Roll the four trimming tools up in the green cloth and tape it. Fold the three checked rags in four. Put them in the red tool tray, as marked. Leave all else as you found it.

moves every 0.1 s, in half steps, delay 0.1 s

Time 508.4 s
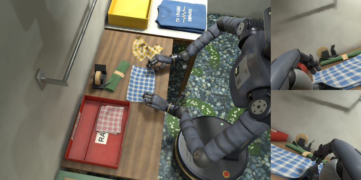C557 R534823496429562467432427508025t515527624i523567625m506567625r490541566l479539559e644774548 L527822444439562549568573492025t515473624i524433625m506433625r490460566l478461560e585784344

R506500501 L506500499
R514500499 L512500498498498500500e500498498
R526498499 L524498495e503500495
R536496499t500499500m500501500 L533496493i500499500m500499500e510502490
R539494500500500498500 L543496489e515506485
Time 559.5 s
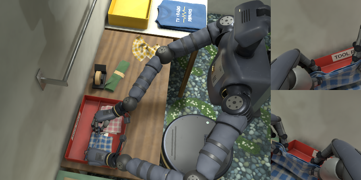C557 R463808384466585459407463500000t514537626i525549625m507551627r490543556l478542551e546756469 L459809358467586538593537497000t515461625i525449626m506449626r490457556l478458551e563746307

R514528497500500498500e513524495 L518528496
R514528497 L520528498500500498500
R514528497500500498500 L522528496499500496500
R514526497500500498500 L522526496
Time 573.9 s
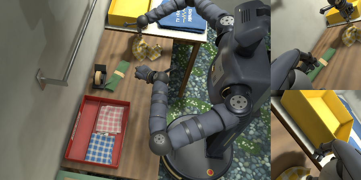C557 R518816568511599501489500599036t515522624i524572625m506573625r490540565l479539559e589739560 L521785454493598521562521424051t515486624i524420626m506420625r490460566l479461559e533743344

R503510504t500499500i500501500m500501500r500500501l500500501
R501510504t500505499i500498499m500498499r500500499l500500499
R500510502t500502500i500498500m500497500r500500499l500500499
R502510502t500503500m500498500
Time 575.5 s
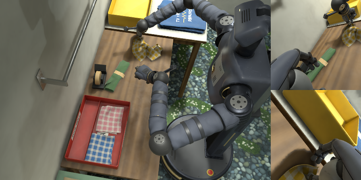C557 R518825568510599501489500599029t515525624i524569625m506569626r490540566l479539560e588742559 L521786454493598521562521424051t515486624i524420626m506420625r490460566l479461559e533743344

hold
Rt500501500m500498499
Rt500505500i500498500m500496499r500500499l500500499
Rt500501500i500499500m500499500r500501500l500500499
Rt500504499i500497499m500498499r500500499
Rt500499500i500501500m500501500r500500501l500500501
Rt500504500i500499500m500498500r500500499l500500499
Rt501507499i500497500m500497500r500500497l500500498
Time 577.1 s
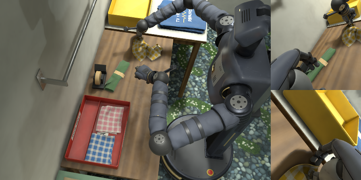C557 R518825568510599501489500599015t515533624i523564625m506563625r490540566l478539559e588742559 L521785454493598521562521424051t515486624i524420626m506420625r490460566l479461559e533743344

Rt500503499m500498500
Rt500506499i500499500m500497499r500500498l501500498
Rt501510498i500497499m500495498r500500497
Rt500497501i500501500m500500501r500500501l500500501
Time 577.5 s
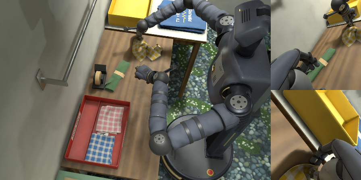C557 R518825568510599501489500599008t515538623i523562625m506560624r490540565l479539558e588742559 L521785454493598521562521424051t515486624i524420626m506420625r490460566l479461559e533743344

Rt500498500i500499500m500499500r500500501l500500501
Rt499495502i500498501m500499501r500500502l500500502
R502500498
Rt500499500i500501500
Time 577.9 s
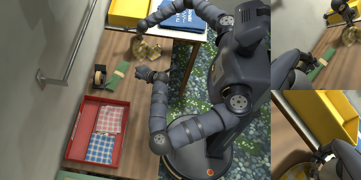C557 R518825568510599501489500599008t515536624i523560625m506559625r490540565l479539559e588742559 L521785454493598521562521424051t515486624i524420626m506420625r490460566l479461559e533743344

Rt500500501i500499500
Rt500502500i500497500m500498500
Rt500503499i500498499m500498499l500500499
R500500500500502500500t500503500i500498500m500498500l501500500
Rt500504500i500496500m500495500l501500500
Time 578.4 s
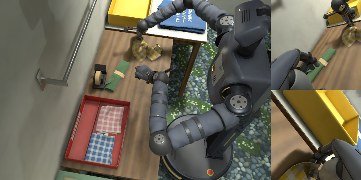C557 R519825568510599501489500599005t515537624i523558625m506557625r490540566l479539560e588742559 L521785454493598521562521424051t515486624i524420626m506420625r490460566l479461559e533743344

R500500498i500497501
Rt500504500i500495500m500495500
Rt500505500i500495500m500495500
Rt500506500i500494500m500494500
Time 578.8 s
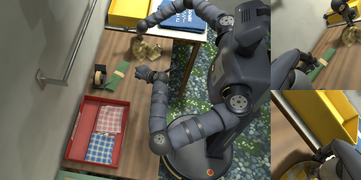C557 R518825568510599501490500599000t515540625i524554626m507553626r490540566l479539560e587742559 L521785454493598521562521424051t515486624i524420626m506420625r490460566l479461559e533743344

Rt500507499i500494498
Rt500508497i499495498m499495497
Rt501514496i498494498m499492496r500501498l500500498
Rt501519494i498494498m499491495r500500497
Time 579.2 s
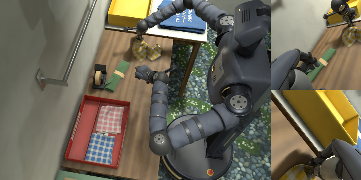C557 R518825568510599501490500599000t515538626i524549625m507551627r490540566l479539560e587742559 L521785454493598521562521424051t515486624i524420626m506420625r490460566l479461559e533743344

Rl500500497
Rr500500497
Rr500500497l501500498
Rr500500497l501501498
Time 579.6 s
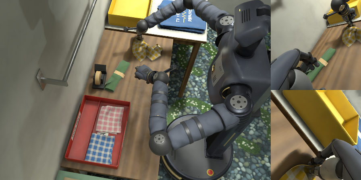C557 R518825568510599501490500599000t515539626i524550626m508551627r491540562l479539556e587742559 L521785454493598521562521424051t515486624i524420626m506420625r490460566l479461559e533743344

Rr500500497l500501498
Rl500500498
Rr499501497l500500498
Rl500501498
hold
Rr500501499l500501499
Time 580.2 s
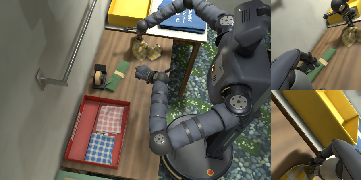C557 R518825568510599501490500599000t515539626i524550626m508551627r490541557l479541552e587742559 L521785454493598521562521424051t515486624i524420626m506420625r490460566l479461559e533743344

Rl500501499
R500498500r500501499
R500494498r500501499
R502488498500498500500r500502499
R503476495500496502500
R503462493501494504500
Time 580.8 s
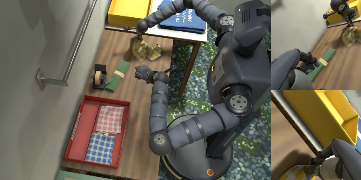C557 R519824567510599501489500599000t515539626i524550626m508551627r490543556l478542551e589741559 L521786454493598521562521424051t515486624i524420626m506420625r490460566l479461559e533743344

R504452489501492504500
R505450485498490502500
R505448485499488504500
R507446482501486504500
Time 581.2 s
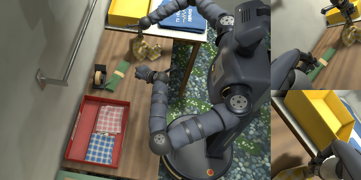C557 R519815565508600502484500599000t515539626i524550626m508551627r490543556l478542551e592738562 L521785454493598521562521424051t515486624i524420626m506420625r490460566l479461559e533743344

R508448480501484504500
R508448480501482506500
R508450478501482506500
R509450476501482504500
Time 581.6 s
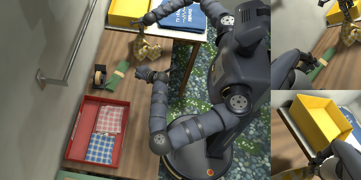C557 R520804561504600503472498596000t515539626i524550626m508551627r490543556l478542551e599734564 L521786454493598521562521424051t515486624i524420626m506420625r490460566l479461559e533743344

R509450476499480504500
R509450476499480506500
R509450474501482506500
R509450474501482506500
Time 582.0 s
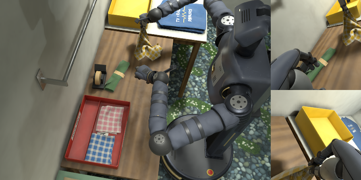C557 R522793556499600503459497591000t514539626i524550625m508551627r490543556l478542551e605730566 L521786454493598521562521424051t515486624i524420626m506420625r490460566l479461559e533743344

R507452474501482506500
R507452474501482504500
R506452472499480504500
R506452472499478506500
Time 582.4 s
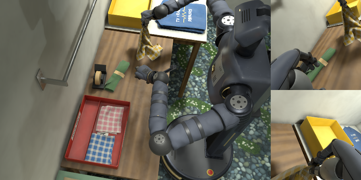C557 R524783551495600504447494585000t514539626i524549625m508551627r490543556l478542551e610728567 L521785454493598521562521424051t515486624i524420626m506420625r490460566l479461559e533743344

R506452472500476508500
R505450473498476509500
R505450473497476507500
R504452471497476507500
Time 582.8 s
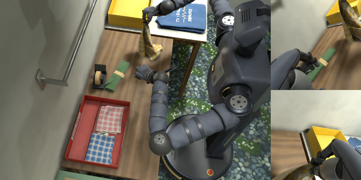C557 R525772545489599502434491575000t514539626i524549625m508551627r490543556l478542551e616725568 L521785454493598521562521424051t515486624i524420626m506420625r490460566l479461559e533743344

R504452471497476507500
R504452469498476509500
R504452469498476509500
R504456469497476507500
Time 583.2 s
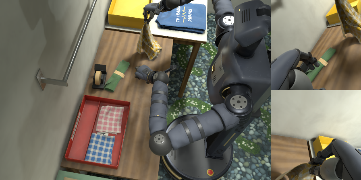C557 R525762538483599499423488562000t514539626i524549625m508551627r490543556l478542551e621724568 L521786454493598521562521424051t515486624i524420626m506420625r490460566l479461559e533743344

R503456467497476507500
R501458467498476509500
R501460465498476509500
R501462463497474507500
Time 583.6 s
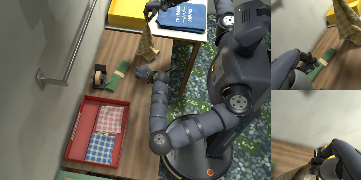C557 R526752530478597493413483546000t514539626i524549625m508551627r490543556l478542551e625722567 L521785454493598521562521424051t515486624i524420626m506420625r490460566l479461559e533743344

R500464461495474507500
R500466459494472509500
R499466457494472509500
R499468457495474507500
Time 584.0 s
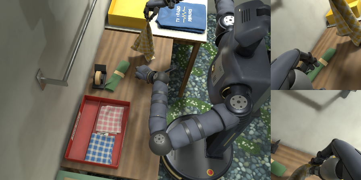C557 R526745522475596487407480531000t514539626i524549625m508551627r490543556l478542551e625722567 L521786454493598521562521424051t515486624i524420626m506420625r490460566l479461559e533743344

R499472457495476507500
R498478462495478507500
R498484472497484505500
R499488484498490502500
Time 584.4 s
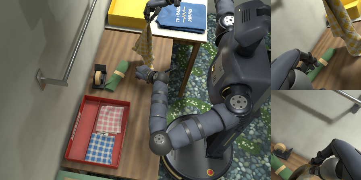C557 R525739513473594479404475514000t514539626i524549625m508551627r490543556l478542551e624722567 L521785454493598521562521424051t515486624i524420626m506420625r490460566l479461559e533743344

R500494492
hold
hold
hold
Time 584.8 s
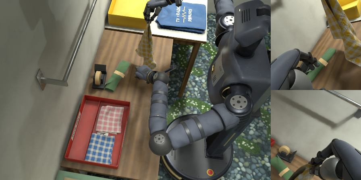C557 R525737511473594477404475510000t514539626i524549625m508551627r490543556l478542551e623722568 L521785454493598521562521424051t515486624i524420626m506420625r490460566l479461559e533743344

R500500500500498500500
hold
hold
R500500500
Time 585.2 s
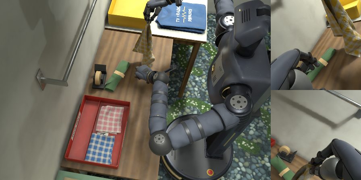C557 R525738511473593477404475509000t514539626i524549625m508551627r490543556l478542551e624722568 L521785454493598521562521424051t515486624i524420626m506420625r490460566l479461559e533743344

hold
hold
hold
hold
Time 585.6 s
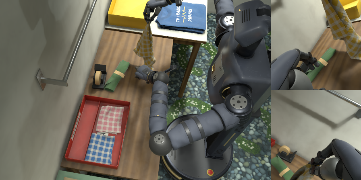C557 R525738511473593477404475509000t514539626i524549625m508551627r490543556l478542551e624722568 L521785454493598521562521424051t515486624i524420626m506420625r490460566l479461559e533743344

hold
hold
hold
hold
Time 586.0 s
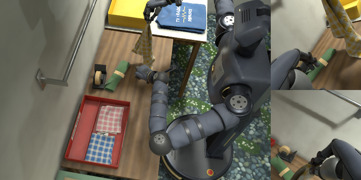C557 R525738511473594477404475510000t514539626i524549625m508551627r490543556l478542551e624722568 L521785454493598521562521424051t515486624i524420626m506420625r490460566l479461559e533743344

hold
hold
hold
hold
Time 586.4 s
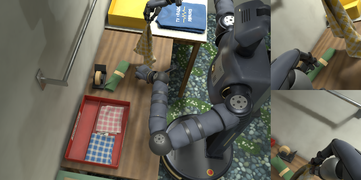C557 R525738511473594477404475510000t514539626i524549625m508551627r490543556l478542551e624722568 L521785454493598521562521424051t515486624i524420626m506420625r490460566l479461559e533743344

hold
hold
hold
hold
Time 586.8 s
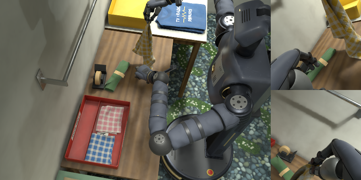C557 R525738511473594477404475509000t514539626i524549625m508551627r490543556l478542551e624722568 L521785454493598521562521424051t515486624i524420626m506420625r490460566l479461559e533743344

hold
hold
hold
hold
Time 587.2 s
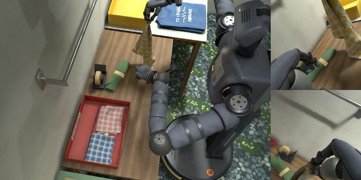C557 R525738511473593477404475509000t514539626i524549625m508551627r490543556l478542551e624722568 L521785454493598521562521424051t515486624i524420626m506420625r490460566l479461559e533743344

hold
hold
hold
hold
